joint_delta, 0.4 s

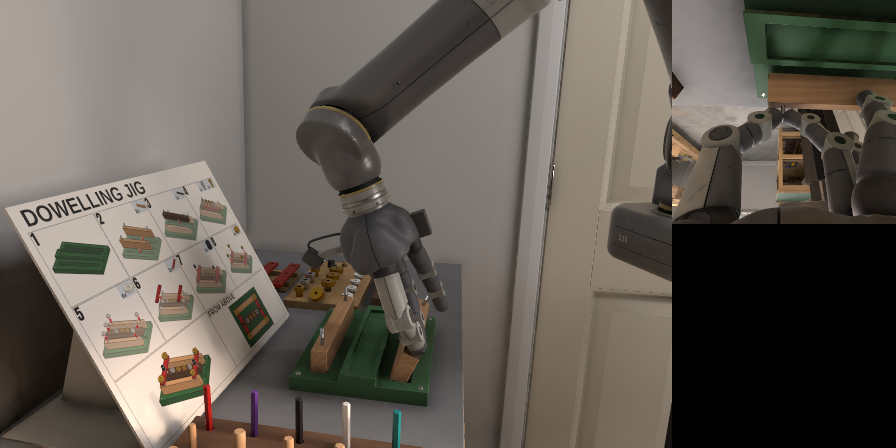R joints -36 48 -49 104 15 85 56, 502 24 940, -36 11 -93, -39 -92 3, 1, tips 0 -14 175, 30 95 176, 0 10 178, -30 95 176. Torso joints 798. Base. Camera 743 673 1243, -20 -95 -23, -98 20 2

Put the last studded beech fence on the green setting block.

R606566568366394681442499t500506498i500500500m500489495r500500499 B500500500
